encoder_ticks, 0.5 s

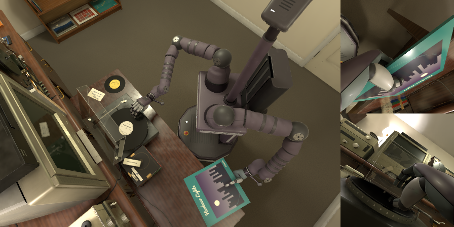R joints 41 89 51 117 -61 -37 -49, 594 142 130, 51 73 -46, 26 37 89, 38, tips 15 16 139, 21 69 141, 4 69 140, -13 70 136, -27 73 121. L joints -3 -75 -126 108 24 36 34, -46 531 2, 86 51 9, -7 -4 100, 0, tips 15 -35 139, 22 -49 140, 4 -50 140, -13 -49 136, -27 -48 120. Torso joints 508. Camera 303 590 1297, 5 -38 -92, -100 -9 -1
2509,3062,2633,3375,1352,1627,1487,38,15,16,139,21,69,141,4,69,140,-13,70,136,-27,73,121,2009,1196,617,3280,2326,2453,2437,0,15,-35,139,22,-49,140,4,-50,140,-13,-49,136,-27,-48,120,508

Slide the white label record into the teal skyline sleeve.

2542,3147,2622,3337,1119,1556,1604,40,15,15,139,21,69,141,4,70,140,-13,70,136,-27,73,121,2008,1197,616,3280,2326,2455,2441,0,18,-60,128,20,-37,134,4,-44,137,-12,-43,133,-27,-47,120,508
